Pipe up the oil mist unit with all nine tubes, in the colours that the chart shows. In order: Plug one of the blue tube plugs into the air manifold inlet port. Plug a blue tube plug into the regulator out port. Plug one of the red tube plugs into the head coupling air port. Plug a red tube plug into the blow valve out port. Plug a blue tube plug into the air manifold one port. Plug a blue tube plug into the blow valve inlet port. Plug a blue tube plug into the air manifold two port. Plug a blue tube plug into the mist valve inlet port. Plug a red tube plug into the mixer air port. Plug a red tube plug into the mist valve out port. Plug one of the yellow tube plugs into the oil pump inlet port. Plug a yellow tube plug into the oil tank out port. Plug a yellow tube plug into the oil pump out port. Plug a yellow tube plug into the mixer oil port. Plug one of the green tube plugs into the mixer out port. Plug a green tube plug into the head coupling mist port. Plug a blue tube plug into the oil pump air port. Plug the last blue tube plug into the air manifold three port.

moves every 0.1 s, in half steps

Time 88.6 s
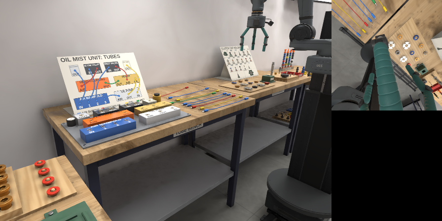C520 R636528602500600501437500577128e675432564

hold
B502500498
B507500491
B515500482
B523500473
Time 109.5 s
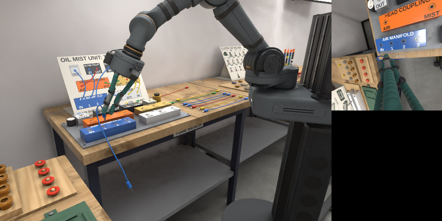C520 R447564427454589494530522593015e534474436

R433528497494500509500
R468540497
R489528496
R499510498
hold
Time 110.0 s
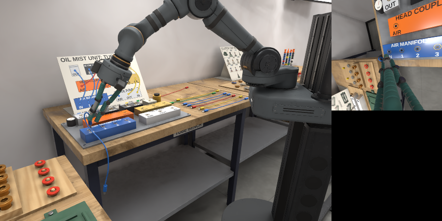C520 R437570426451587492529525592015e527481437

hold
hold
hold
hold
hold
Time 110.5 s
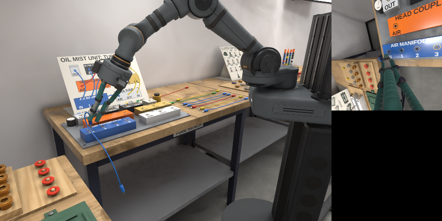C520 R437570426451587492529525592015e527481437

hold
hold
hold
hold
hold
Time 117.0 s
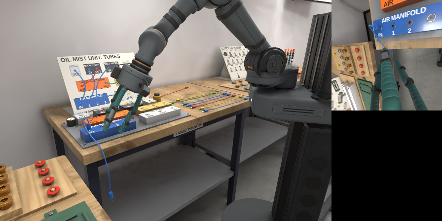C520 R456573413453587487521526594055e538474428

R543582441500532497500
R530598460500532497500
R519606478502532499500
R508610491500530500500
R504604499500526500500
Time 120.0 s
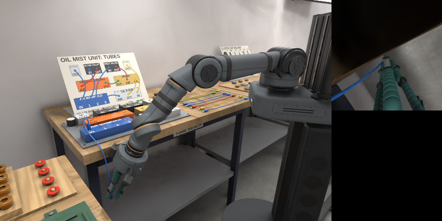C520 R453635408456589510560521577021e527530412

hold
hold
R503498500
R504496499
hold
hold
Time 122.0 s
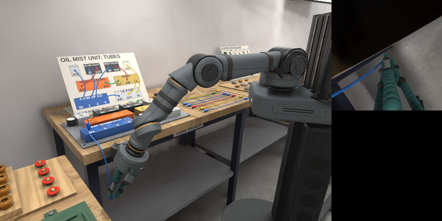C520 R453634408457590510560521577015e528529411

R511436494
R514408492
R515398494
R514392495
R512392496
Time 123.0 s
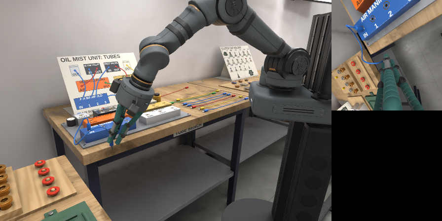C520 R458581407455589509559522578015e541487414

R494392519500498497500
R493390520500498500500
R493390520498498501500
R493390520498496501500
R491392522
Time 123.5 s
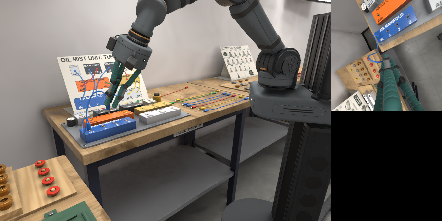C520 R457549413454589507556523579015e546473421

R489392526500498500500
R485396534500496500500
R473412550
R463430570500496503500
R452460586500496503500
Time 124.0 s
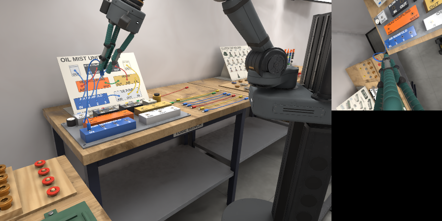C520 R452528424454588506554523581015e544469431

R447486592500496503500
R442510593
R443528590500496503500
R444546582
R445560573500498503500
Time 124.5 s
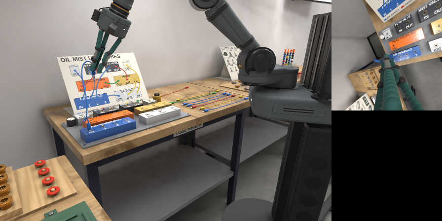C520 R436533450453588504551523583015e531474445

R447572562500498503500e455544533
R448580554498496504500
R450586547
R451588544
R447588532500498503500
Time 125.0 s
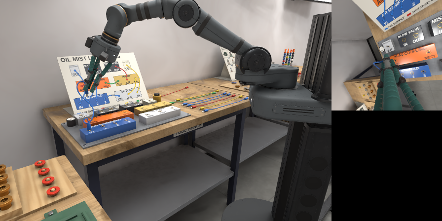C520 R424553463452588503549524584015e518487455

R447584519
R454570509
R466552501
R480526497
R493508498
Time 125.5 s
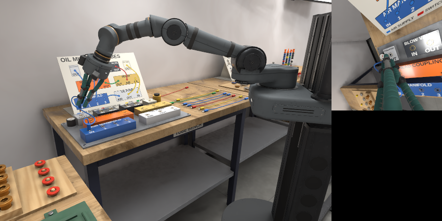C520 R413569466451587502548525584015e508502459

hold
hold
R503510500
R507518502
R505520504
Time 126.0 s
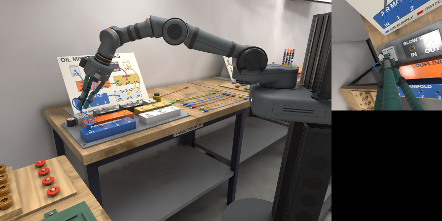C520 R414572466451587502548525584015e509502459

R500514503
R498514501
R498512501
R500510500
R500510500
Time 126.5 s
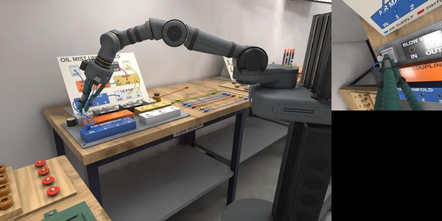C520 R414575466451587502548525584015e508503459

hold
hold
hold
R500510500500498500500
R503516500500494500500
R503520500502488499500
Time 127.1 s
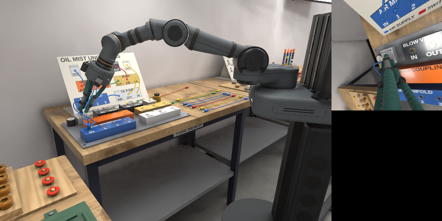C520 R414576466450586501545525586015e509503459

R504518502500482497500
R504520502499478496500
R504524502499478496500
R504526502499478496500
R504528502501478494500
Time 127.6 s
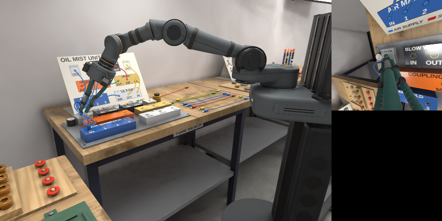C520 R414576467450586491527526593015e508503464

R504528502501482494500
R503528500501486494500
R503528500
hold
hold
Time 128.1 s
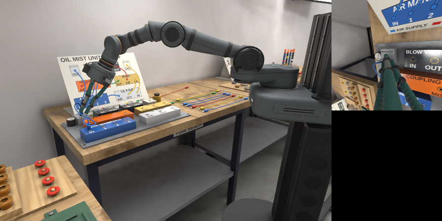C520 R414577467451586487519525595015e507504467

R503508500
R500496500
R500494500
hold
hold
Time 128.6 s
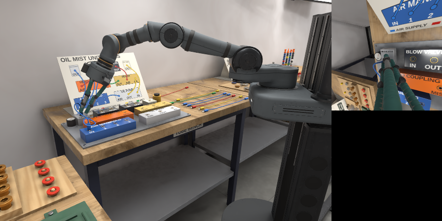C520 R414577467453587487520525595015e506505468

R500494500500500500510
R500494500500500500508
hold
hold
R507488502500500500505
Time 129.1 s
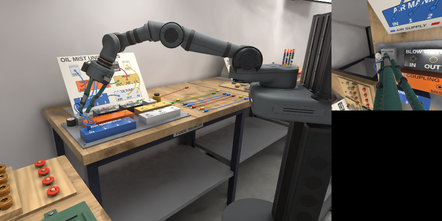C520 R414576467453587487520525595023e506505468

R522462506
R538436511497502500500e535438496
R555422517492508496500e541432502
R562426523486516491500
R562440526479522488500
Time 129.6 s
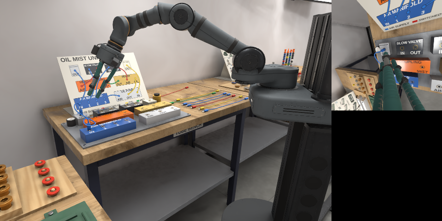C520 R426559472454587484528531591028e516489468

R560454527475526486500
R559462529475526484500
R559470529475526484500
R562478529476528485500
R563484528475526486500
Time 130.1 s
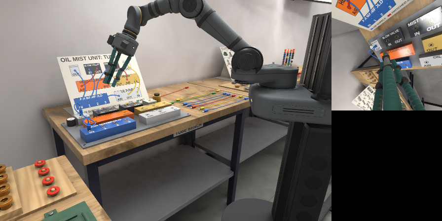C520 R442550479459588475553545572028e525479474

R563490528475526486500
R564496532475526486500
R566500531475526484500
R566502531475526484500
R566504531475526486500
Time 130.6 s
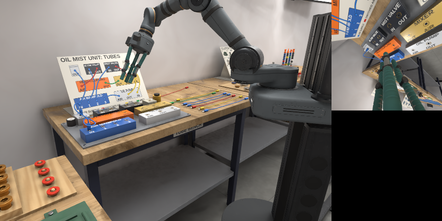C520 R458549486462586466572550548028e535473481

R567506533475526486500
R567506533476526485500
R566506531476526485500
R566506531475526486500
R566506531475526486500
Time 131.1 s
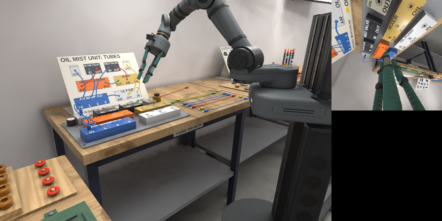C520 R477551495461581455587548513028e543470488

R565506534475526486500
R567506533476524485500
R566506531476524485500
R564506529475526486500
R564506532475526486500
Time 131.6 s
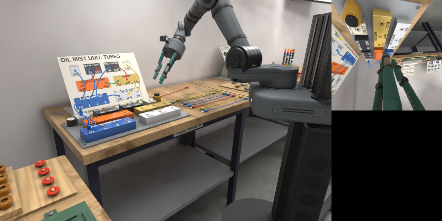C520 R493552503459575448591539484028e551468497

R565506534478524487500e528508534
R564506532478524487500
R563508528475526486500
R563512531475526486500
R561516532475526486500
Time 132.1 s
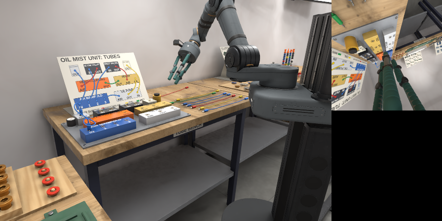C520 R512555512453567443586519452028e560470508

R559520529476524488500
R556524528476524488500
R555530527476526485500
R553534528476526485500
R552538526478526487500
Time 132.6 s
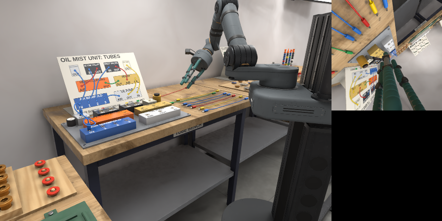C520 R527562520446560441572496431028e569475521

R549542526476526488500
R548546524476526488500
R548548524478526487500
R547548523478526487500
R545548524478524487500
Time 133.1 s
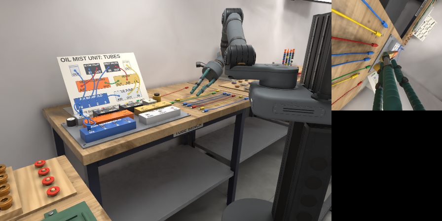C520 R539573526438553442554474420028e581486535

R542548523478524487500
R538542521482522489500
R532534516486518491500
R520522510491512492500
R508510504
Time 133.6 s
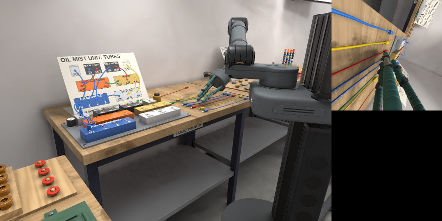C520 R548584531433550445535456417028e591495544

hold
hold
hold
R484506485500498500500
R470514470
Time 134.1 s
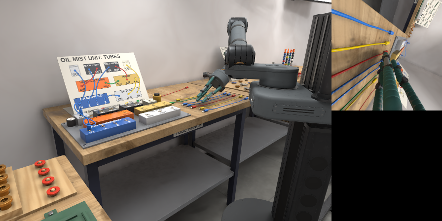C520 R546585528433550445536457418028e590495543

R464518465500498500500
R469516468
R480514480
R490512490
R496510498
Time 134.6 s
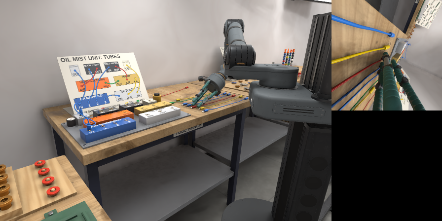C520 R540589523434550444537457418028e585498541

R497508500
hold
R499504498500500500497
hold
hold
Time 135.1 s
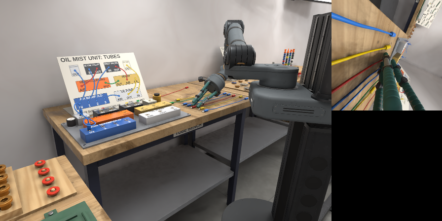C520 R540589523433550445536457417025e585498542

R500502497
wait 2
R500498497
R499496498500500500497
R499500498500500500500
R500506500500500500494
R501508502
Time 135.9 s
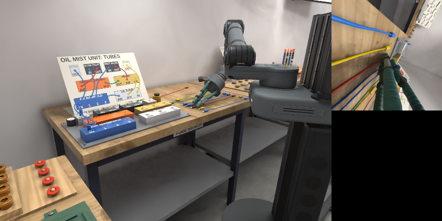C520 R540589523433550445536457417019e585498541

hold
R501504502
R501504502502500499491
R501504502502500499490
R503504500500500497491
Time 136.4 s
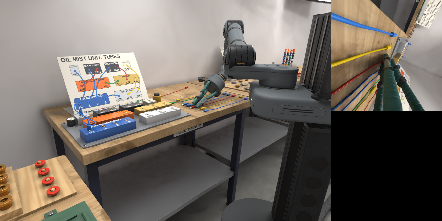C520 R540590523433549445536457417017e585499542

R503504500499500498492
R502504499502498499492
R502504499502498499500
hold
hold
